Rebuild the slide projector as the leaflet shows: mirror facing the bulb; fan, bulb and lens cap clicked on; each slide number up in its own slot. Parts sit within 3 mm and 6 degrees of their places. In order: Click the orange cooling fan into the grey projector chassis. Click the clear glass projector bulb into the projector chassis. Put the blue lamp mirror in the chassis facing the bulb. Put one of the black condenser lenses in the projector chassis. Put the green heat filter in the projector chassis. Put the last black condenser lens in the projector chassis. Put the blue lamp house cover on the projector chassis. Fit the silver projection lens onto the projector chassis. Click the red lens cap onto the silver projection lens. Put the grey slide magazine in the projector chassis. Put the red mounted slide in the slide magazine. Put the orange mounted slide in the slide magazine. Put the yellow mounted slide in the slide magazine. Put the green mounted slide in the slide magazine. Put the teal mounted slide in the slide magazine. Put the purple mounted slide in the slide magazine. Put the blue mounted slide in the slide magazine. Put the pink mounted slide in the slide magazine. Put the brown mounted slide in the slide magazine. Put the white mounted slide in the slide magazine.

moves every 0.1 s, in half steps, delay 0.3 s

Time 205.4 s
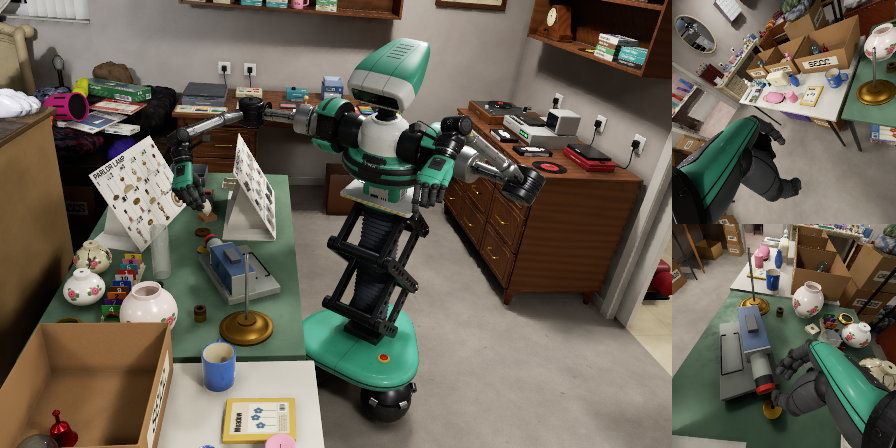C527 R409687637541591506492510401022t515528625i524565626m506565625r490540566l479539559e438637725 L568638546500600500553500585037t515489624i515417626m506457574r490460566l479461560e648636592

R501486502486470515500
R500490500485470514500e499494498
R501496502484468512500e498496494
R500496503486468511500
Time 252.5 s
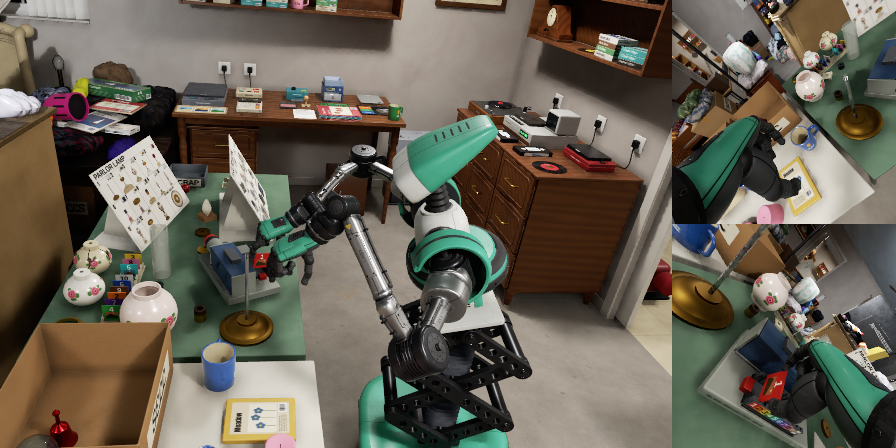C527 R464711599467594510416476451030t515516624i515576625m506545563r490542556l478541551e541660681 L489663495500600500600500497037t515489624i515417626m506457574r490460566l479461560e558673451

R494518495506500488500
R496514498504500492500
R500512500
R498508501502500499500
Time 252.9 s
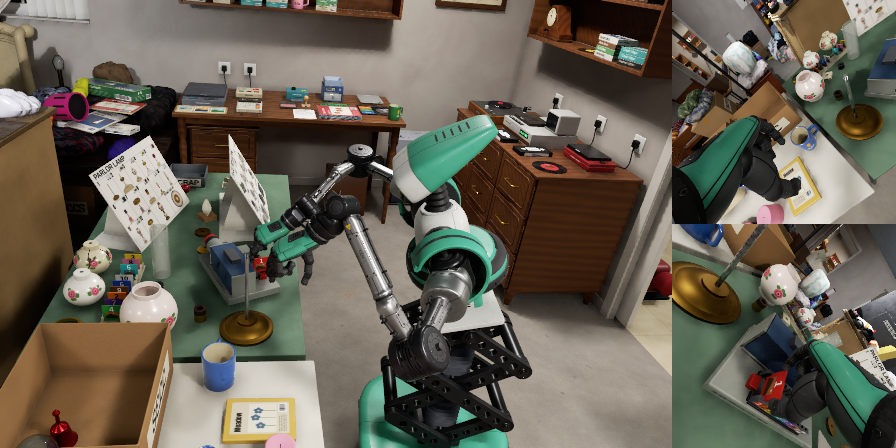C527 R462715598475596514415485450030t515516624i515576625m506545563r490542556l478541551e537659677 L489663495500600500600500497037t515489624i515417626m506457574r490460566l479461560e558673451

hold
hold
hold
Rt500506499i500494499
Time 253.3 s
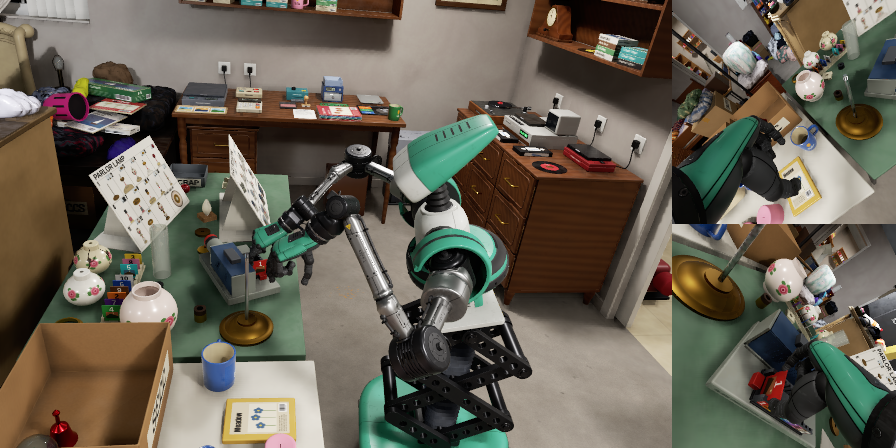C527 R462717598477596516414488450030t515516624i515576625m506545563r490542556l478541551e536659676 L489663495500600500600500497037t515489624i515417626m506457574r490460566l479461560e558673451

Rt500501500i500500501
Rt500499500i500501500
Rt500498500i500501500
Rt500497500i500501499
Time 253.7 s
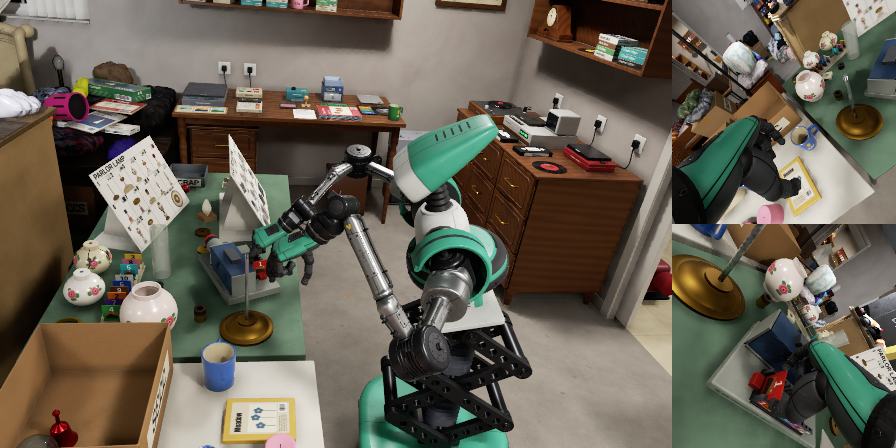C527 R462717598477596516414488450031t515516624i515578625m506545563r490542556l478541551e536659676 L489663495500600500600500497037t515489624i515417626m506457574r490460566l479461560e558673451

Rt500498500i500501500
hold
R503500500
R503488500m500499504r500500503l500500502
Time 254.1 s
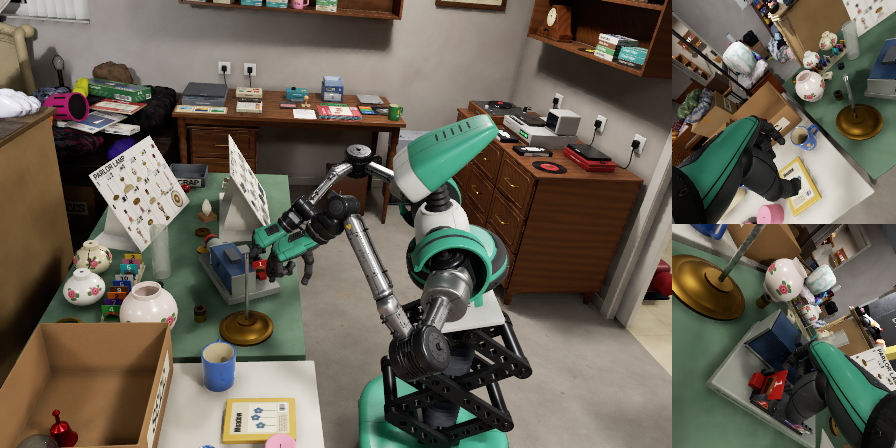C527 R462717598477596516414488450034t514513624i515579625m506545563r490542556l478541551e536659676 L489663495500600500600500497037t515489624i515417626m506457574r490460566l479461560e558673451

R500468500m500499505l500499503
R495448504500502500500m500499505r500500503l500500503
R489436508499506498500m500499504r500500503l500500503
R473430520496512498500t500497500i500504500m500499505
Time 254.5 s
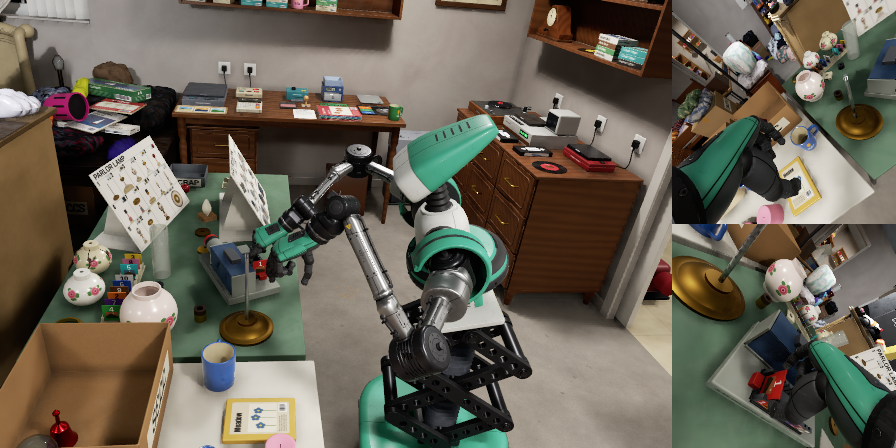C527 R462714598477596516415487450034t514513624i515580625m506544566r490542558l478541553e536658677 L489663495500600500600500497037t515489624i515417626m506457574r490460566l479461560e558673451

R451432534493520500500m500500505r500498504l501498503e501474494
R438436544492524499500r500498504l501498503
R438440544492524499500l501499503
R449448536493522500500m500500501r500500502
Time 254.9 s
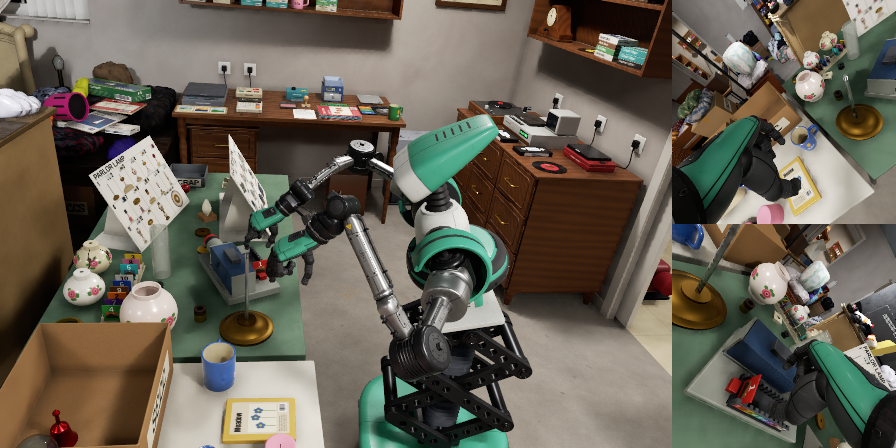C527 R456700603478597515410486458037t514511624i515583625m506543572r490542562l478541556e537653676 L489663495500600500600500497037t515489624i515417626m506457574r490460566l479461560e558673451

R465462524496516501500
R480478513497510500500r500500501l500500501
R492490506
hold
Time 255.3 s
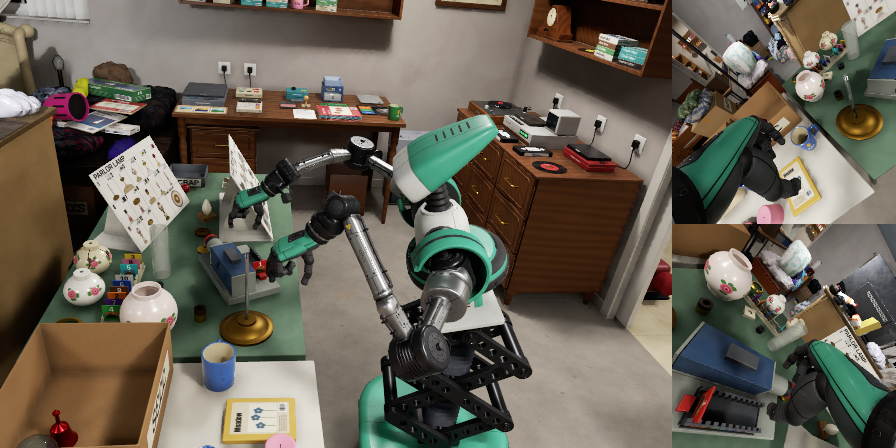C527 R446689610482597512405486472039t514510624i515584625m506544574r490540565l478539559e536651674 L489663495500600500600500497037t515489624i515417626m506457574r490460566l479461560e558673451

hold
Rl501500500
B503500505
B509500513
B517501521
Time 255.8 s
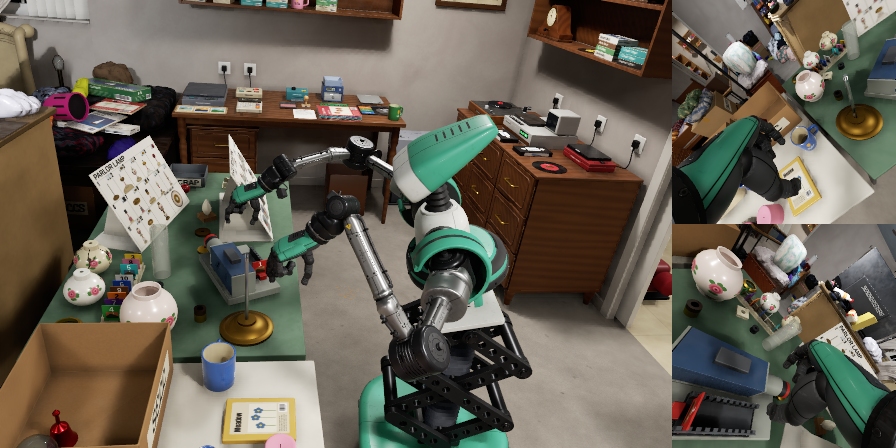C527 R445688611482598512404486474039t515510624i515584625m506544574r490540566l478539560e535650673 L489663495500600500600500497037t515489624i515417626m506457574r490460566l479461560e558673451

B523501529
B528501536
B531501542
B534502545
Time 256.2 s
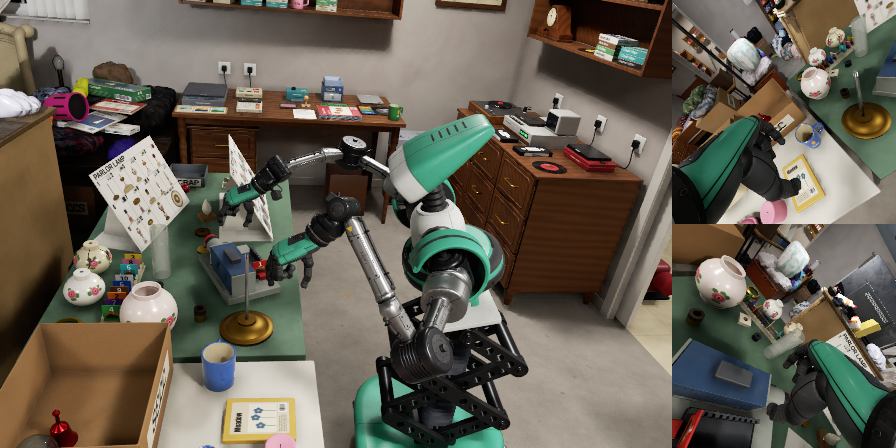C527 R439688603481598511406485470039t514510624i515584625m506544574r490540566l479539559e528650671 L489663490499600500600501502037t515489624i515417626m506457574r490460566l479461560e558673449

B535502547
B535502546
B534502544
B531502541
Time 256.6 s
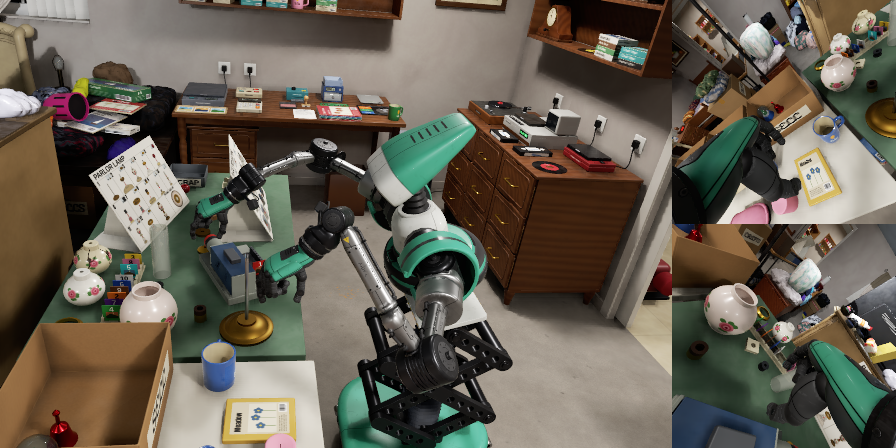C527 R422688581480598509410485459039t514510624i515584625m506544574r490540566l479539559e504650660 L486663475500600500599500514037t515489624i515417626m506457574r490460566l479461560e560673443

B526501535
B521501527
B515500519
B508500511
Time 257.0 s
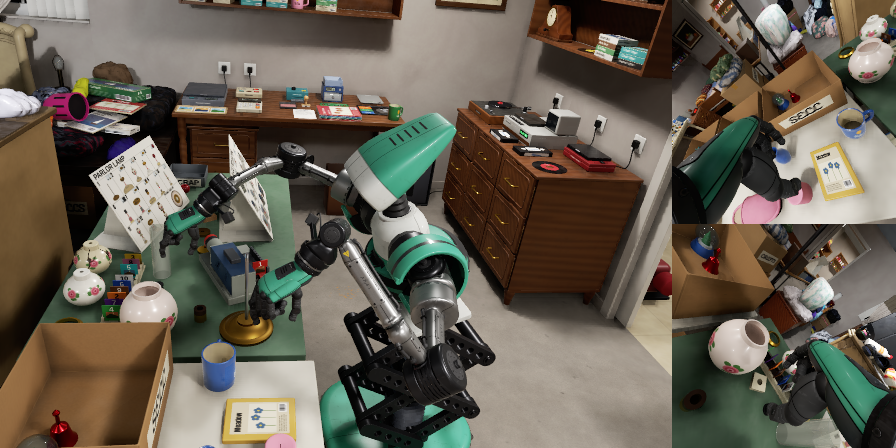C527 R408689554479598506417486447039t514510624i515584625m506544574r490540566l479539559e475650641 L485664457500600500596500528037t515489624i515417626m506457574r490460566l479461560e564673436

hold
hold
hold
hold
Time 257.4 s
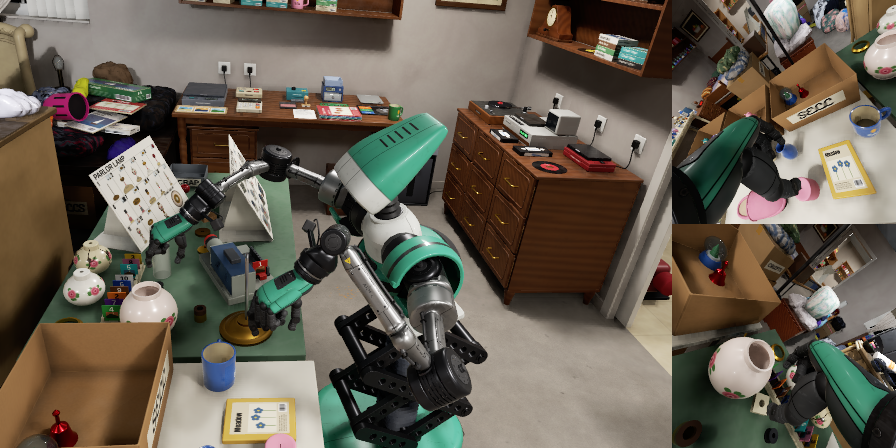C527 R404689546479598506419486444039t514510624i515584625m506544574r490540566l479539559e469650636 L485664453500600500595500531037t515489624i515417626m506457574r490460566l479461560e565673434

R496502501
R485508504499504498500
R470518507496510498500
R450534513493518498500
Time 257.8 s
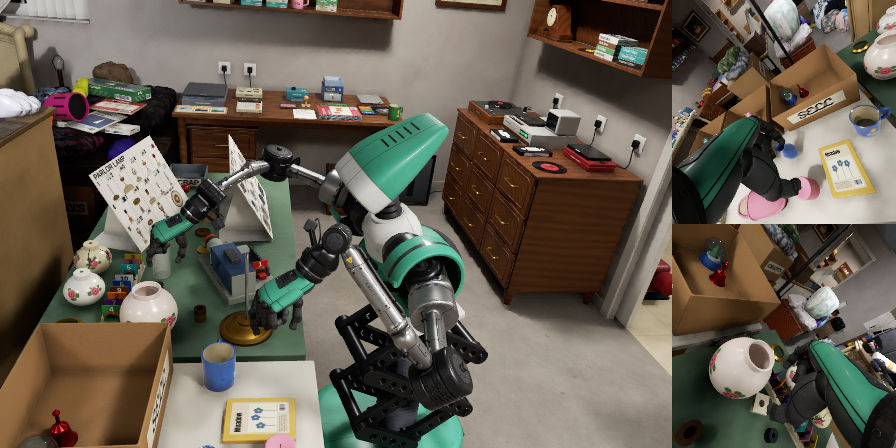C527 R405688546479598505419486444039t514510624i515584625m506544574r490540566l479539559e469650636 L486663453500600500595500531037t515489624i515417626m506457574r490460566l479461560e565673434

R432548516493524498500
R420552517492528496500
R419554519492530496500e486522458
R417554520490528497500e485526454
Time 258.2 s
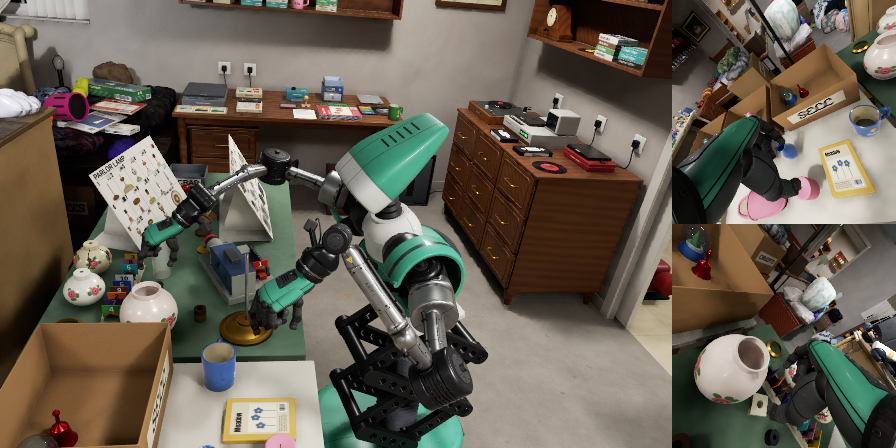C527 R394695549482598504412486454039t514510624i515584625m506544574r490540566l479539559e467654633 L486663453500600500595500531037t515489624i515417626m506457574r490460566l479461560e565673434

R420552520490528497500e486530448
R426548518493526498500e491530444
R438540514494522499500e492526443
R454530509494516499500e496520455
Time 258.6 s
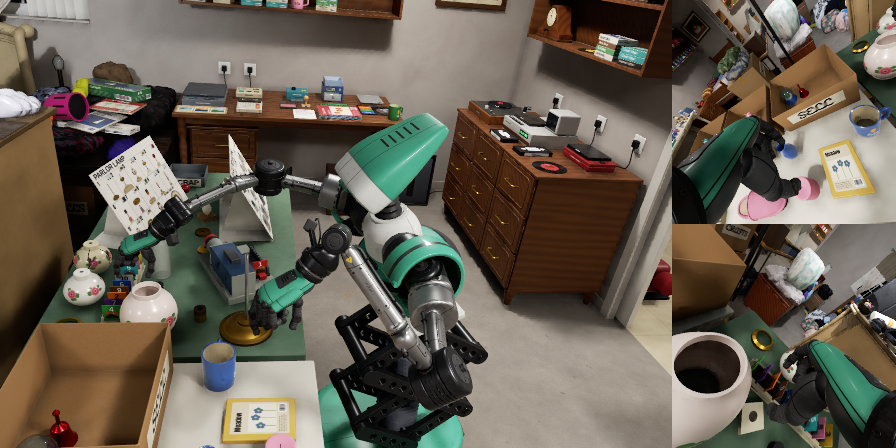C527 R377707553487599501404487474039t514510624i515584625m506544574r490540566l479539559e464660623 L486663453500600500595500531037t515489624i515417626m506457574r490460566l479461560e565673434

R470518507496510501500
R485508504498506501500
R494500502
hold
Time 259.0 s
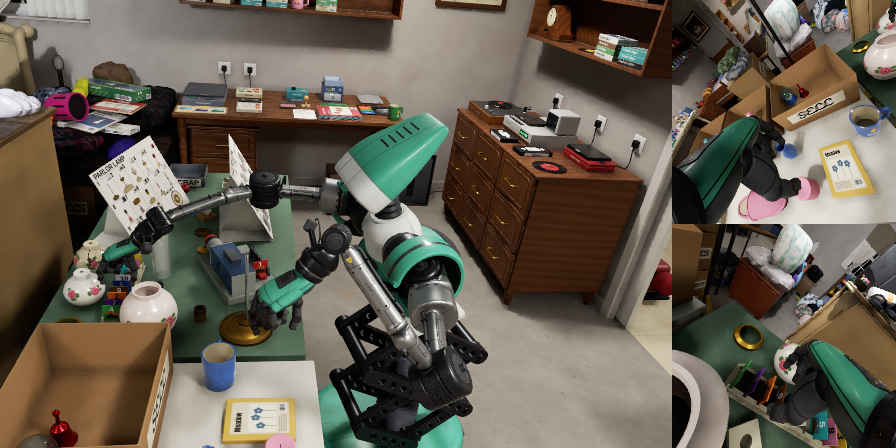C527 R367714555489599499402488487039t514510624i515584625m506544574r490540566l479539559e463664613 L486663453500600500595500531037t515489624i515417626m506457574r490460566l479461560e565673434

hold
hold
hold
hold
hold
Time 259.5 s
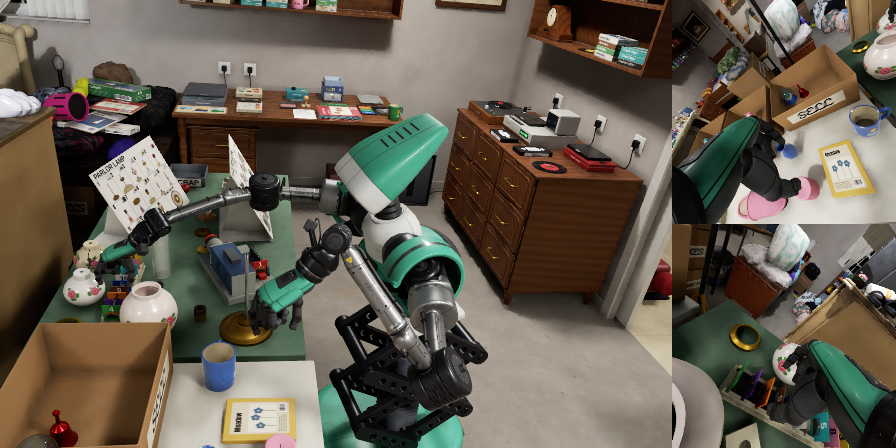C527 R366714555488599499401488488039t514510624i515584625m506544574r490540566l479539559e463665612 L486663453500600500595500531037t515489624i515417626m506457574r490460566l479461560e565673434

hold
R500498497
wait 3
R501510502
R502524503498500501500
R502536503
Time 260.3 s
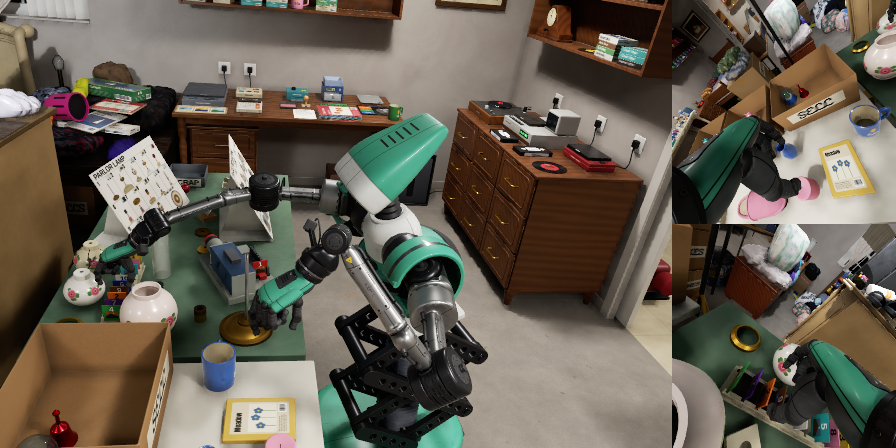C527 R366714554488599499401488488039t514510624i515584625m506544574r490540566l479539559e463665612 L486663453500600500595500531037t515489624i515417626m506457574r490460566l479461560e565673434

R501536502498502501500
R501530502
R500520500
R500510500
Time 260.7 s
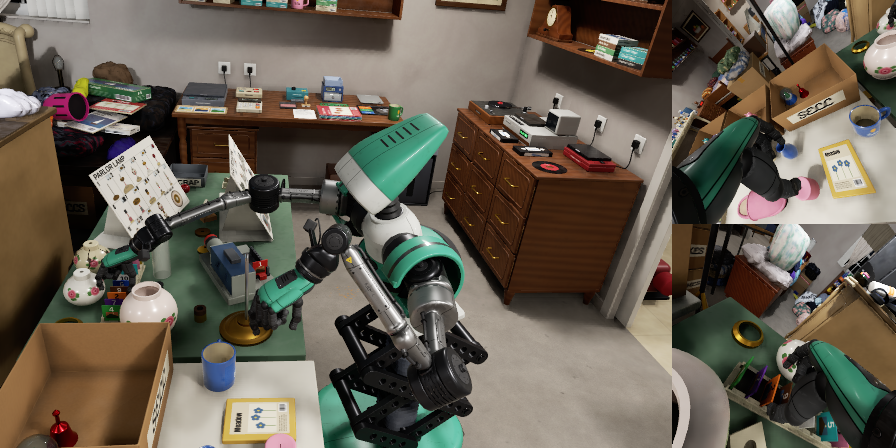C527 R366719555487599498402487488039t514510624i515584625m506544574r490540566l479539559e463667613 L486663453500600500595500531037t515489624i515417626m506457574r490460566l479461560e565673434

hold
hold
Rt500503500i500497500
Rt500505500i500495500
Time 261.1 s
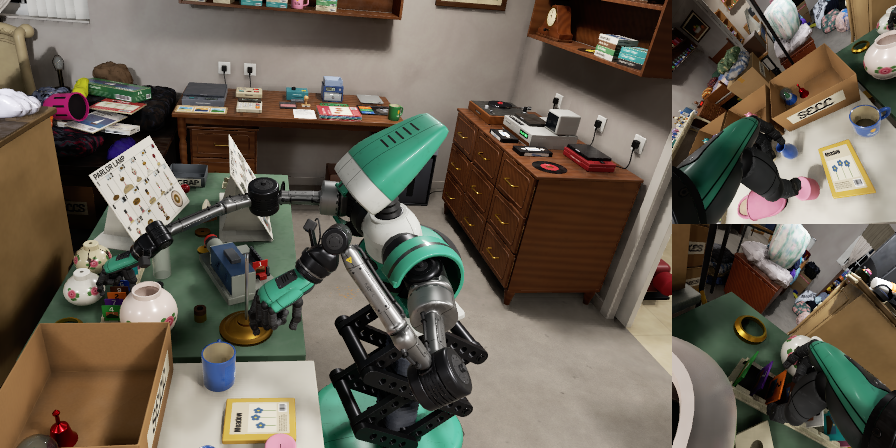C527 R366723555487599498401487489039t514510624i515584625m506544574r490540566l479539559e463669612 L486663453500600500595500531037t515489624i515417626m506457574r490460566l479461560e565673434

Ri500495500
Rt500504500i500495500
Rt500504500i500495500
Ri500495500
Rt501503500i501497500
R501500502t501507499i501493499m500500498r500500498l500500498
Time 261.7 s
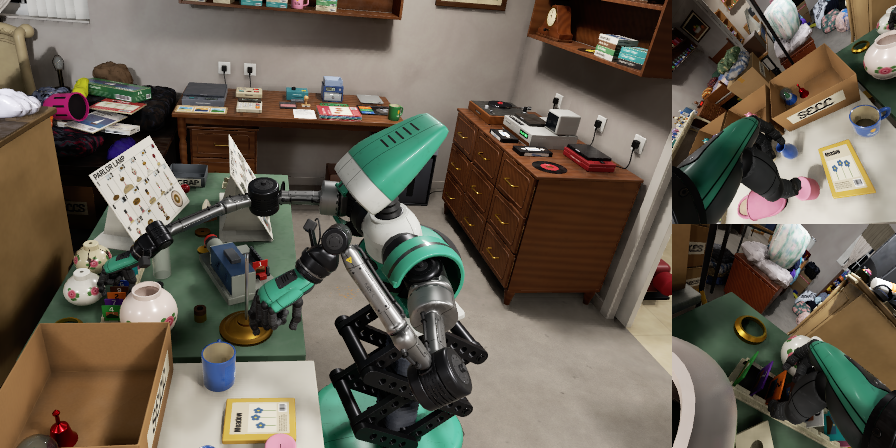C527 R366723555487599498401487489031t514515624i515578625m506544574r490540566l479539559e463669612 L486663453500600500595500531037t515489624i515417626m506457574r490460566l479461560e565673434

Rt501511498i501489498m500500497r500500497
Rm500500497l501500497
Rt501511499i501489499m500500497r500500497
Rt500508499i500493499m500500497r500500497l501501498
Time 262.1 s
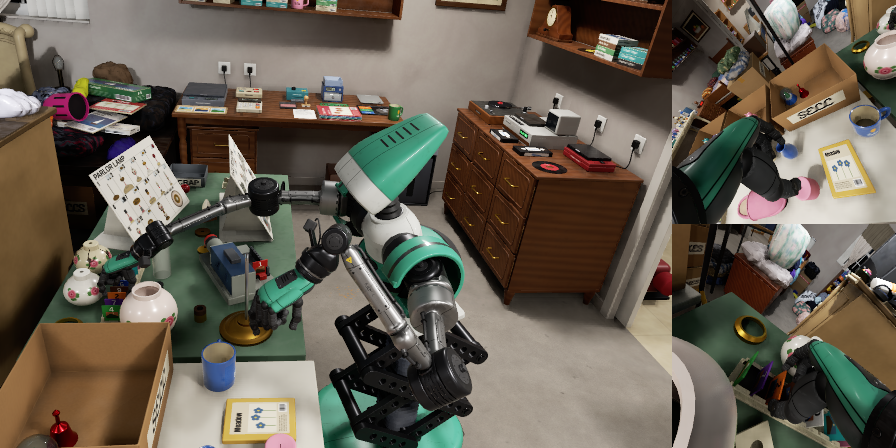C527 R366723555487599498401487489030t515515624i515577626m506544574r490540566l479539559e463669612 L486663453500600500595500531037t515489624i515417626m506457574r490460566l479461560e565673434

Rt500507499i500494499m500500497l500500498
Rt499506499i500495499m500500497r500500497l500500498
Rt499505500i500495500m500500497l500500498
Ri500496500m500500497r500501497l500501498
